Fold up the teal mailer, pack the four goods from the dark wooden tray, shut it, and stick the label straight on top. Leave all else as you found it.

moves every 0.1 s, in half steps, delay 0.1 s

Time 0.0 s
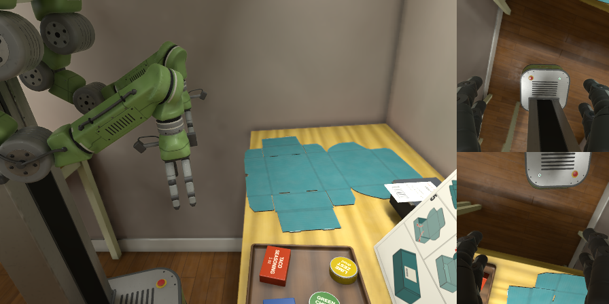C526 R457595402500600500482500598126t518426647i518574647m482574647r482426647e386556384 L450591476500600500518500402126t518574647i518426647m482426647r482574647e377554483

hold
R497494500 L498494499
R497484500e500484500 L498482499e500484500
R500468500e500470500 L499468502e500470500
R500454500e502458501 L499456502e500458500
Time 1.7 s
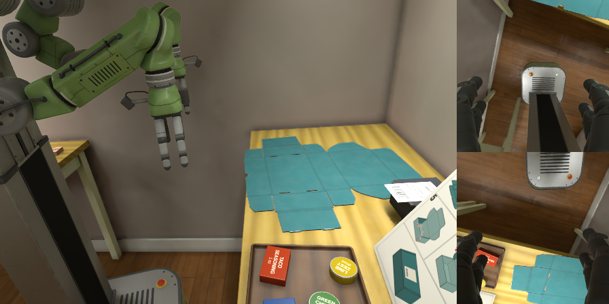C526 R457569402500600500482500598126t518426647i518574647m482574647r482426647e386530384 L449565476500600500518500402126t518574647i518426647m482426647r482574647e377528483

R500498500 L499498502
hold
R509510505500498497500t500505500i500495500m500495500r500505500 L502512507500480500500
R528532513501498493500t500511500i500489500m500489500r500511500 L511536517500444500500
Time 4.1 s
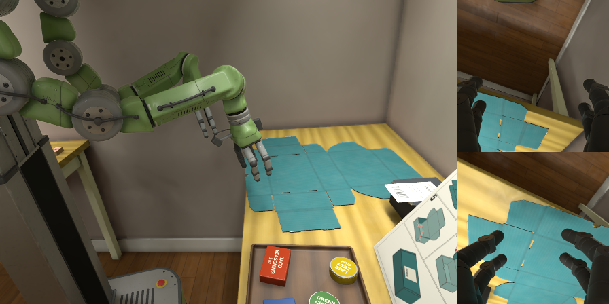C526 R505603429521598501466506594075t518455647i518545646m482545646r482455647e420543397 L465602512519598494473511596126t518574647i518426647m482426647r482574647e384557487

R500498500
hold
hold
hold
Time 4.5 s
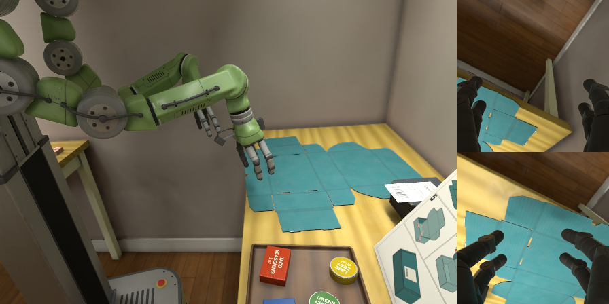C526 R506602429521598501466506594075t518455647i518545646m482545646r482455647e422542398 L465602513520598494465512593126t518574647i518426647m482426647r482574647e384558487

hold
L497498500
hold
hold
hold
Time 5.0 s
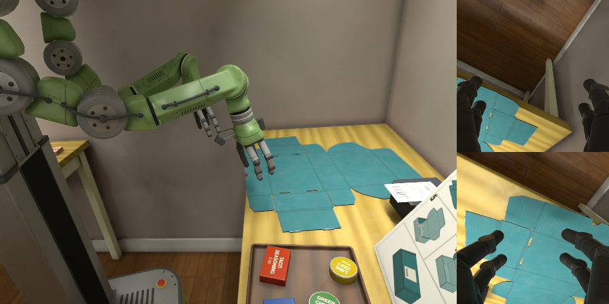C526 R506603429521598501466506594075t518455647i518545646m482545646r482455647e422542398 L465602513520598494466512593126t518574647i518426647m482426647r482574647e384558487

B502502498
B508506492
L500500500 B517513482
B526520473
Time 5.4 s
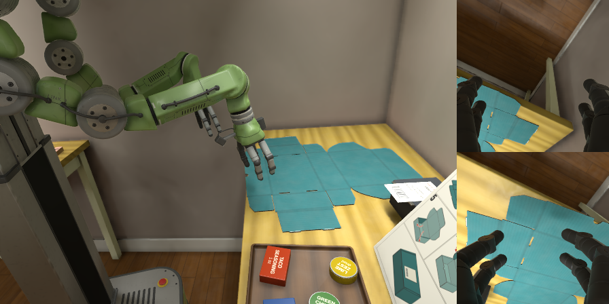C526 R507602429521598501467506594075t518455647i518545646m482545646r482455647e423542399 L468601513520598494467512594126t518574647i518426647m482426647r482574647e385558488

B534526465
B541531458
B547535452
B551537449
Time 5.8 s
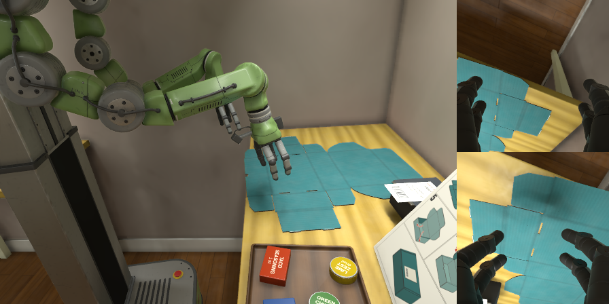C526 R520602427521598499478506597075t518455647i518545646m482545646r482455647e431542406 L490602515519598492478512597126t518574647i518426647m482426647r482574647e403558498

B553538447
B553539446
B552538446
B549536449
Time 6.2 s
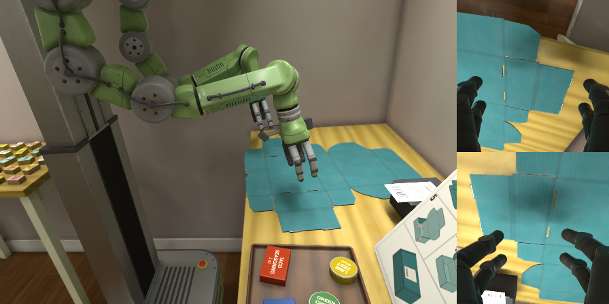C526 R538603422520598495494506600075t518455647i518545646m482545646r482455647e447542415 L523602514517598489494512599126t518574647i518426647m482426647r482574647e433558511

B545533454
B539529461
B532524468
B523518475
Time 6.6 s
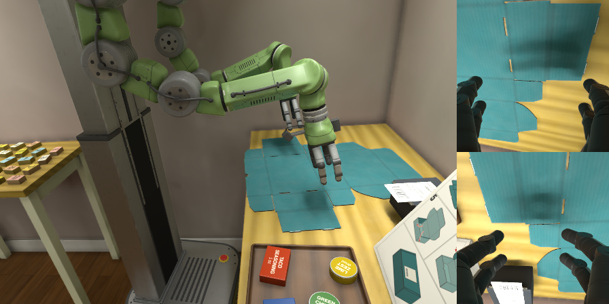C526 R552603416519598493507506600075t518455647i518545646m482545646r482455647e461542421 L549602509516598487507512599126t518574647i518426647m482426647r482574647e461558518

B514512484
B506505494
hold
hold
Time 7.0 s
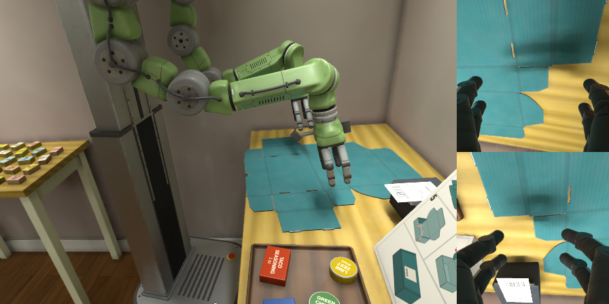C526 R556603414519598492511506599075t518455647i518545646m482545646r482455647e466542423 L556602507515598486511512599126t518574647i518426647m482426647r482574647e471558519

hold
hold
hold
hold
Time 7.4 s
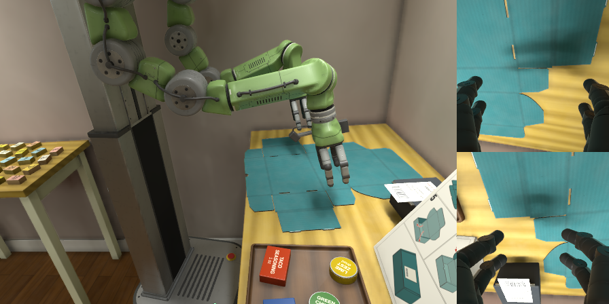C526 R555603413519598492511506599075t518455647i518545646m482545646r482455647e466542423 L556602507516598486511512599126t518574647i518426647m482426647r482574647e471558519

hold
hold
hold
R512534495508494496500 L512534495502494494500
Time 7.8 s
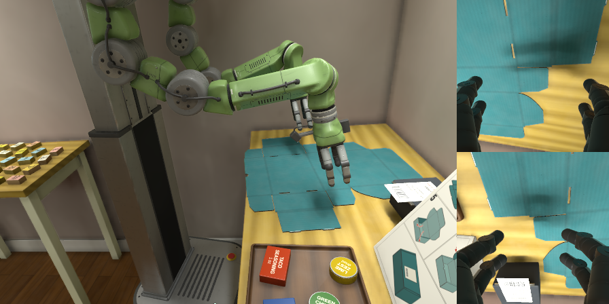C526 R555602414519598492511506599075t518455647i518545646m482545646r482455647e466542423 L556602507515598486511512599126t518574647i518426647m482426647r482574647e471558519

R526572491515488492500 L529572490505488488500
R529582488516488490500 L533582489506486487500
R523572491515490492500 L526572491505488488500
R512552495509494492500 L512552495504492493500
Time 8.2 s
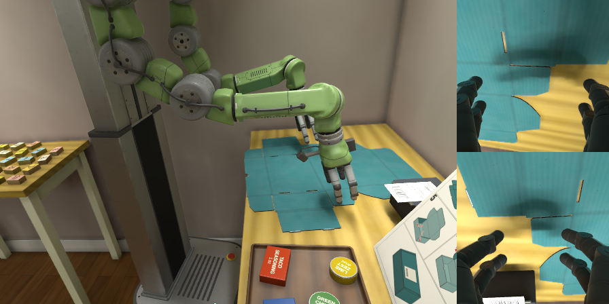C526 R561616412524597503504496600075t518455647i518545646m482546646r482455647e469545421 L562616505523597491504508600126t518574647i518426647m482426647r482574647e471560519

R501536498 L501536498502496494500
R494528500 L494528500
R494524500 L493526502
R497514500 L497514500
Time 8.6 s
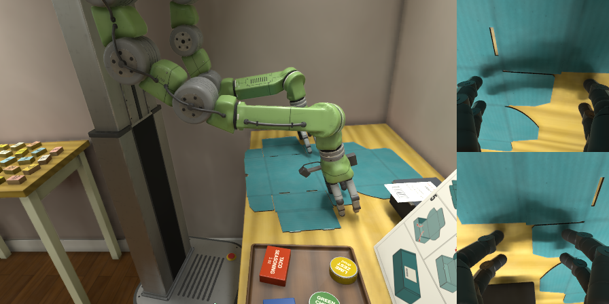C526 R561625412526596506502493600075t518455647i518545646m482545646r482455647e471547419 L562624505526596493502507600126t518574647i518426647m482426647r482574647e470561519

R497508500
hold
Rt500499500
R496506502
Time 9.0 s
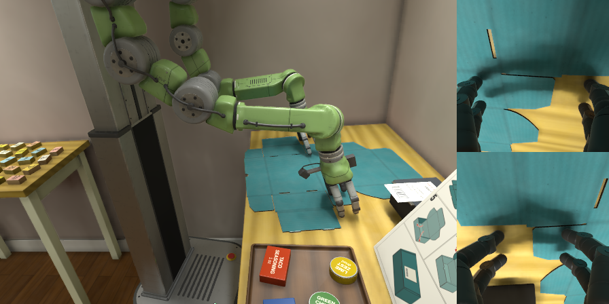C526 R561625412526596505502495600074t518455646i518545646m482546646r482455647e471547420 L562625505526596494501506600126t518575646i518426647m482426647r482574647e470561519

R487504503 L492500501
R476500503 L485498503497502500500
R464500506503504500500 L478496505497504500500
R458500506503506500500t501499501 L475498508498506499500
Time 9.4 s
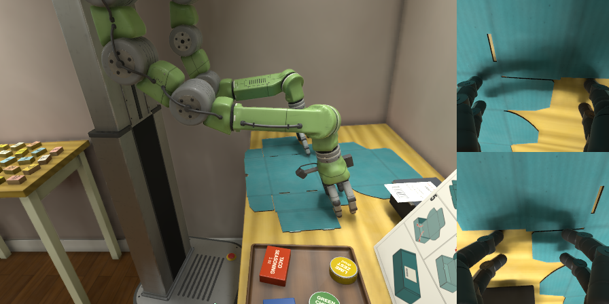C526 R559625412526596505502494600075t518454646i518545646m482546646r482455647e468548420 L561625505526596493502507600126t518575646i518426647m482426647r482574647e468561519

R457502508503506500500 L475498508500506500500t501499500
R457502508502506501500 L478498508500504500500
R457502508502506501500 L479500506500504500500
R458502509502506501500t500501500 L479500506500506500500
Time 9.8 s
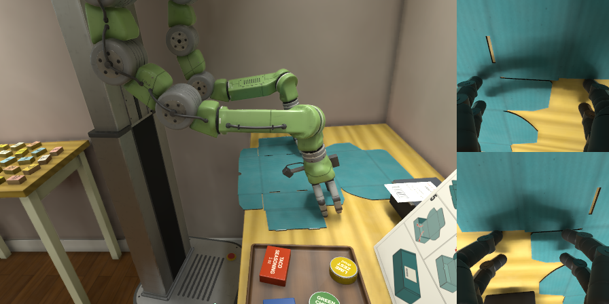C526 R550625414527596504506494600076t519453647i518545646m482546646r482455647e460550421 L556625507526596492506507600126t519573647i518426647m482426647r482574647e464561520

R458504509502506501500 L479498506500506500500
R460502508502506501500t500502500 L479498506500504500500t500501500
R472502505 L486498504
hold
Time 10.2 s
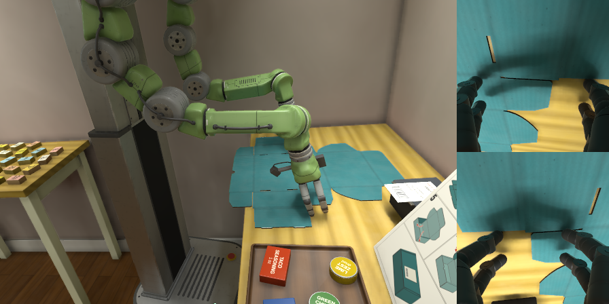C526 R543625415526596503510494599075t518454647i518545646m482546646r482455647e451552423 L552625508525596491510506599126t519574646i518426647m482426647r482574647e460561520

hold
hold
hold
R496502502501500498500t501501499 B499500500
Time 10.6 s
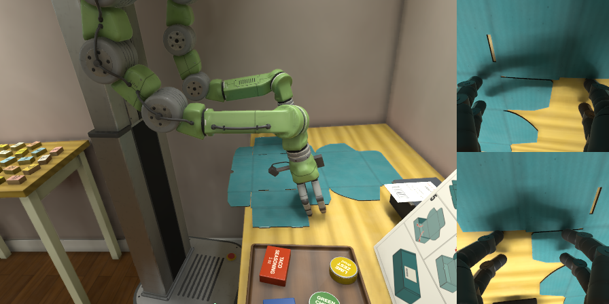C526 R542625415526596503511494599075t518454647i518545646m482546646r482455647e450552423 L552625508525596491510506599126t519574646i518426647m482426647r482574647e459561520

B491497500
B477493500
Lt500499500 B465490500
R482500500t501500501 L483496499498500499500 B464491500
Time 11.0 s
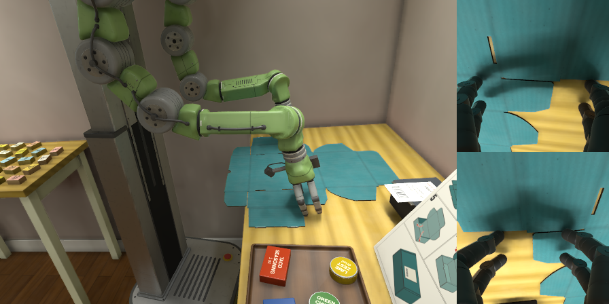C526 R538625415526596503510494599074t519456646i518545646m482546646r482455647e445552423 L547625508525596492510506599126t518576646i518426647m482426647r482574647e454561520

B473493500
Rt500500501
Rt499499500
hold
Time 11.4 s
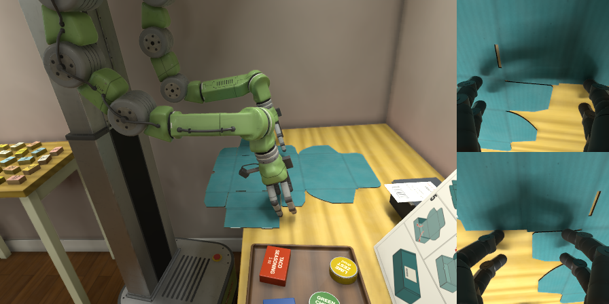C526 R524624416528596504510493599074t519455647i518545646m482546646r482455647e434552423 L534623508526596491510507599126t518574646i518426647m482426647r482574647e443561520

hold
hold
hold
Lt500499501
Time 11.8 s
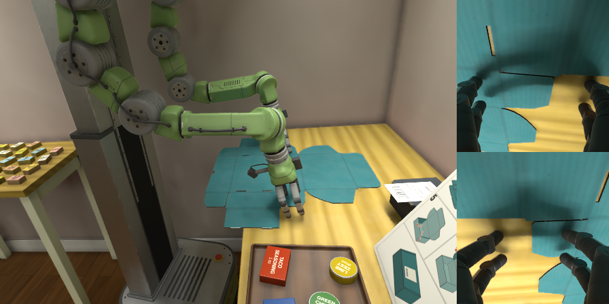C526 R528625415526596503511494599075t518454646i518545646m482546646r482455647e435552423 L537625508525596491510506599126t518575646i518426647m482426647r482574647e444561520

hold
hold
hold
R503488503500496500500t500500501 L508486499
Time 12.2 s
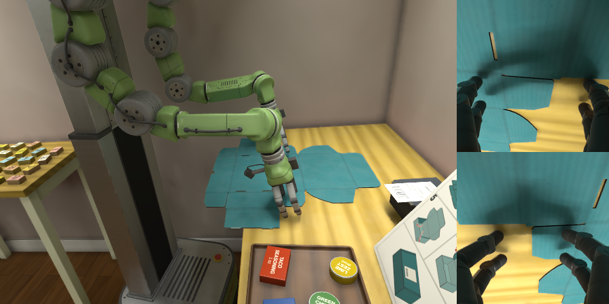C526 R526625416527596504511493599075t518455646i518545646m482546646r482455647e434552423 L536625508526596491510507599126t518574647i518426647m482426647r482574647e443561520

R499476507499492502500 L516472500500498500500
R493478515499486502500 L526472501
R485490524497480503500 L533482501500496497500
R482498527496476505500t500500499 L540488502500494497500
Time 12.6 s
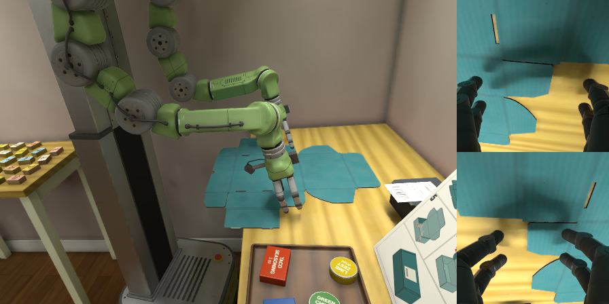C526 R525622419524597505501495600075t518455647i518545646m482546646r482455647e434551423 L542620508526596491508507599126t519574647i518426647m482426647r482574647e448561520

R482500527496474505500 L540490502498494499500
R481502529496472505500 L543488502498494499500
R481500529496474505500 L541488501500494497500
R481498529496474505500 L540488502
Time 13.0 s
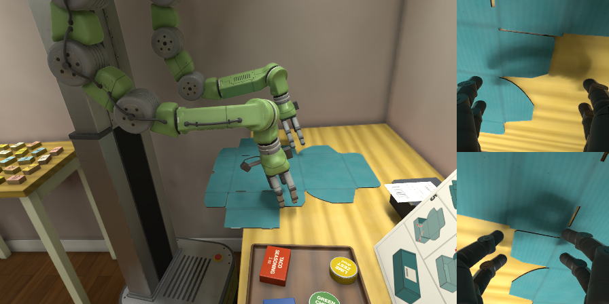C526 R522622424520598506483498599075t518455646i518545646m482546646r482455647e433551424 L550618509527596492504507600126t519574647i518426647m482426647r482574647e455560519

R481500529496474505500 L540490502501496498500
R481500529496474505500 L540488502500494497500
R481500529496474505500 L540488502500494497500
R481500529496474505500 L540490502498494499500
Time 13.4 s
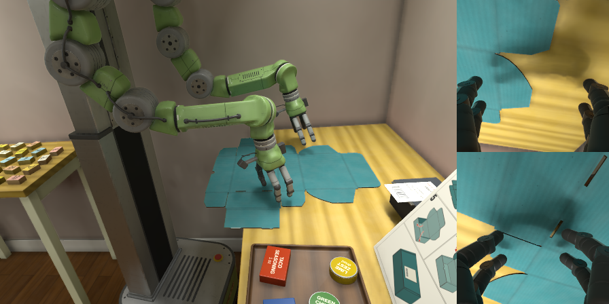C526 R518622430516599506464500593075t518454646i518545646m482546646r482455647e432550425 L559616509529595493501507600126t519574647i518426647m482426647r482574647e463559519

R481500529496474505500 L541488501498494499500
R481500529496474505500 L541488501500494497500
R481502529496474505500 L540488502500494497500
R480502527496474505500 L538490501
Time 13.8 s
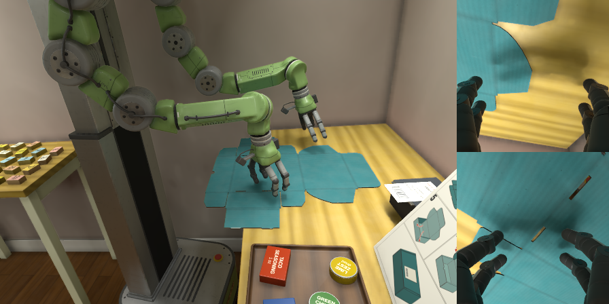C526 R514622437511599505447501585075t518454646i518545646m482546646r482455647e431550426 L569614510530595494496508600126t519574647i518426647m482426647r482574647e472557518

R480500527496474505500 L540488502500496497500
R481500529496474505500 L541488501500494497500
R481500529496474505500 L541488501501494498500
R481500529496474505500 L540488502501494498500
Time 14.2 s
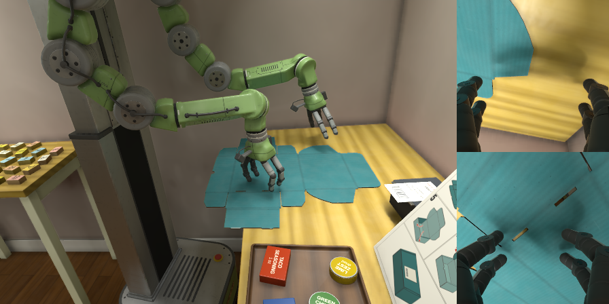C526 R510623443507600504431502572075t518454646i518545646m482546646r482455647e430549427 L578612510531595494493508599126t519574647i518426647m482426647r482574647e480554518

R481500529496474505500 L538490501500494497500
R481500529496472505500 L538488501500494497500
R481500529496474505500 L540488502500496497500
R481502529498476506500 L538488501498496499500
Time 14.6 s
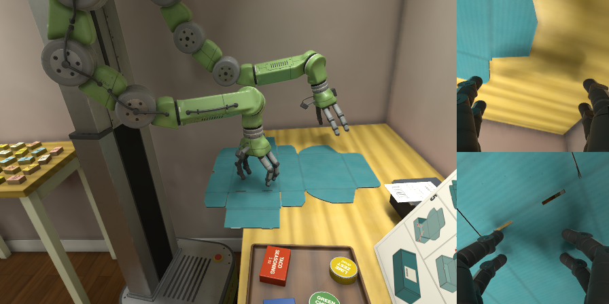C526 R506623449503600502418502557075t518454646i518545646m482546646r482455647e430549428 L587610510533594496489508599126t519574647i518426647m482426647r482574647e488550517

R482504524496478505500 L534488500498496499500
R487508515497484503500 L520486498500496497500
R489514509500492500500 L504484498
R492518504500496500500 L495482496
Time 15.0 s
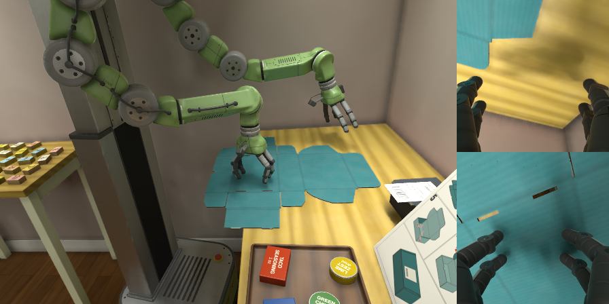C526 R504624454500600499410500545075t518454646i518545646m482546646r482455647e431549429 L594608511534594496486509599126t519574647i518426647m482426647r482574647e495546517

R493518499 L491484495
R494512498 L491490498
hold
hold
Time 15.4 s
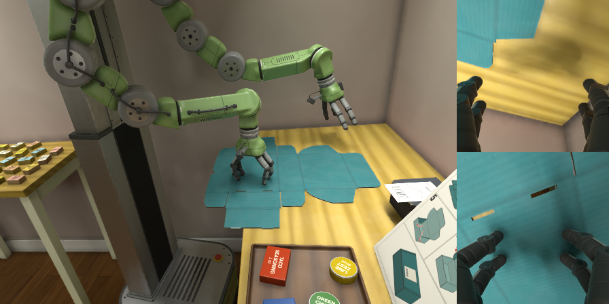C526 R503626454500600500410500543075t518454646i518546646m482545646r482454646e431549429 L592605510534594496486509599126t519574647i518426647m482426647r482574647e494546517

Rm500500501
R494512498500502497500
R491510498497502487500
R488508498497500476500i500499501
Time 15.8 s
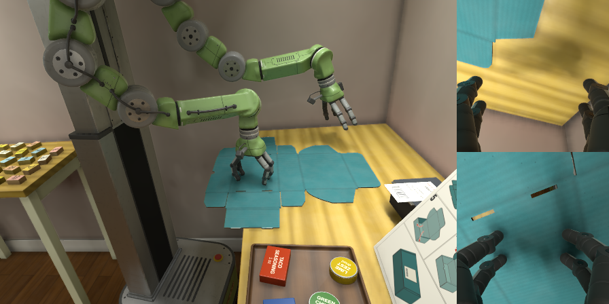C526 R503626454502600500410502544075t518454646i518546646m482546646r482455646e431549429 L592605510534594496486509599126t519574647i518426647m482426647r482574647e494546517

R486508498494500469500
R486508498494502466500
R488510498494502466500
R488510498496500468500i500500501
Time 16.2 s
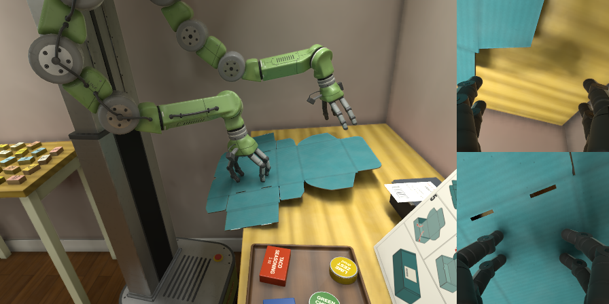C526 R502625454523597498413522544074t518454646i518545646m482545646r482454646e419551425 L592605510534594496486509599126t519574647i518426647m482426647r482574647e494546517

R490510497496500468500
R491510498494500469500m500501501 L501500496
R494512498495500481500i500501501r500502501 L500498482
L497498466
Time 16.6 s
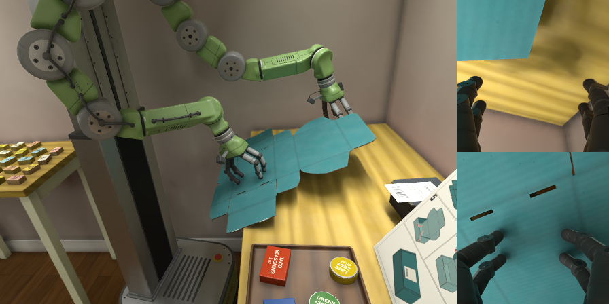C526 R500624455543590496419541543074t518454646i518544646m482544647r482453646e409552420 L592605509534594496486509599126t519574647i518426647m482426647r482574647e494546517

Rm500502501 L497500461
L494500461
R505514497500502513500i500502501 L492494475
R509516495501502527500m500503500r500503500 L489486491
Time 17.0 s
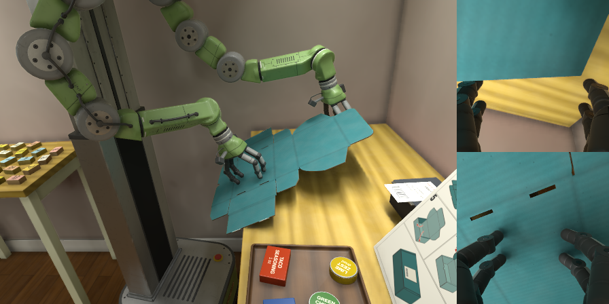C526 R500624455543590496419541543074t518455646i518544647m482544647r482453647e408552419 L591605502534594496486509599126t519574647i518426647m482426647r482574647e494546514

R509518495503500534500i500503501 L487484500
R508520496503500537500 L489486501
R505520497502500538500 L492484501
R505520497502500535500m500502501 L490482499
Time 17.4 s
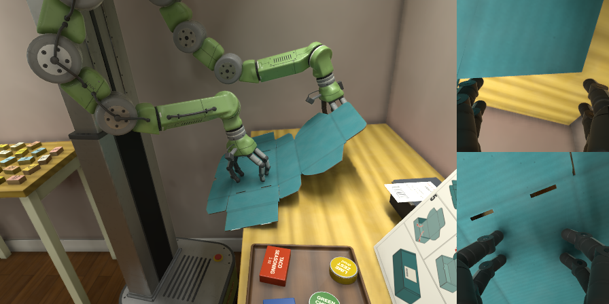C526 R502625454520598498412518544075t518455646i518545647m482546647r482454646e418551425 L589602502534594496486509599126t519574647i518427647m482426647r482574647e491547514

R501520496502500528500 L481478505i500498499
R497518497502500523500 L464472509500500503500
L448466512
Rr500502502 L438460511500500506500i500498499
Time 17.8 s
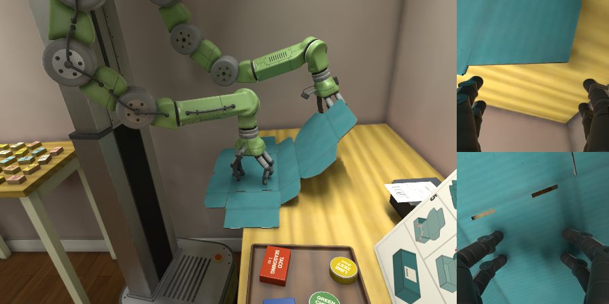C526 R503626454501600500410501544076t518455646i518546647m482547647r482455646e431550429 L582596503534594496486509599126t519574647i518426647m482426647r482574647e485550515

R491514498500500503500r500501502 L431460510502500507500
Ri500501500m500501500 L431460507502500507500
Rm500500499 L431464505501500508500
L429468503501500511500
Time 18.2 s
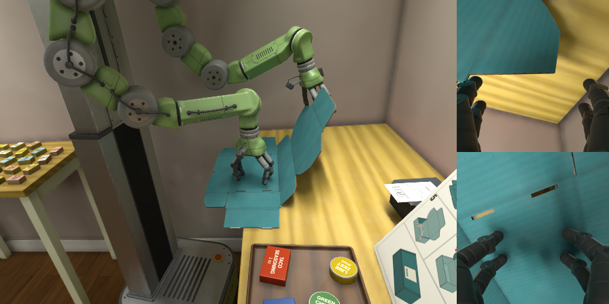C526 R503626454501600500410500544075t518455646i518546647m482546647r482455647e431549429 L569588505530595497485508599126t519574647i518426646m482426647r482574647e479552516

R491514498499500502500i500501500 L428474502501500511500
L425476499501500511500
L425482499503500513500
Rr500502500 L423486501504502514500
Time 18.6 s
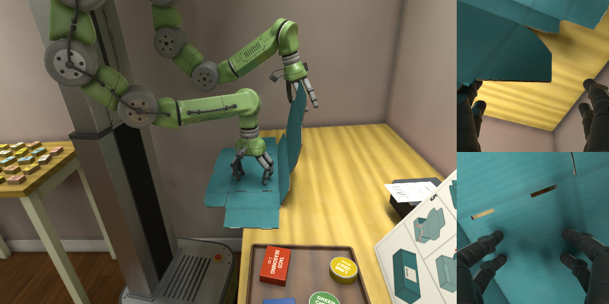C526 R503626454501600500410501544075t518455646i518545646m482546646r482454647e431550429 L553582506523597497485507599126t519574647i518426646m482426647r482574647e470552517

Rm500499500 L422490500503502515500
L426494498503500515500
L454496498504500511500
Rm500499501
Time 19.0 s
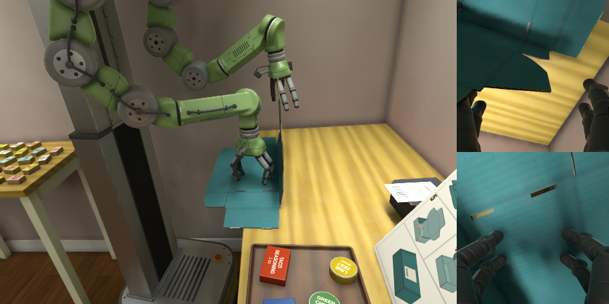C526 R503626454501600500410501544075t518455646i518545646m482546646r482454647e431550429 L538580507514599498484504599126t519574647i518426646m482426647r482574647e461551518

Ri500502501 L497502497500500503500i500499500
L498502496
hold
L505500497501500498500
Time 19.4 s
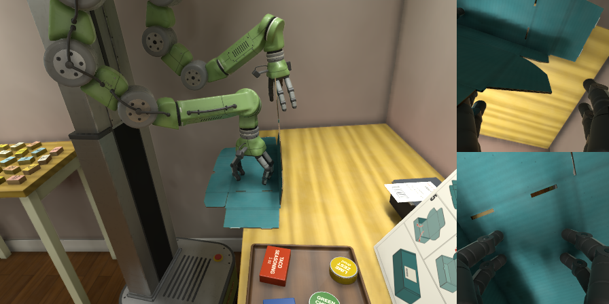C526 R503626454501600500410500544075t518455646i518545647m482546647r482454647e431550429 L537580507512599498484504599126t519574647i518425647m482426647r482574647e460551518

L536504494501502493500
L571510490500504484500
Rr500503500 L590516489500504482500
L593520489499504483500
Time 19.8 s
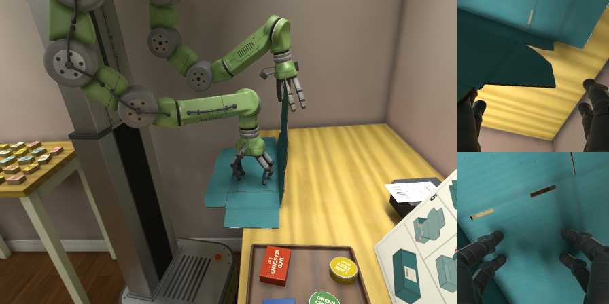C526 R503626454500600500410500544074t518455646i518545647m482545647r482454647e431549429 L547582505519598497486505599126t519574647i518425647m482426647r482574647e465552517

Ri500503500 L591524491499502486500
Rm500499500 L587530492499500486500i500501500
R491514498 L583538491499500486500
L581544490497500487500
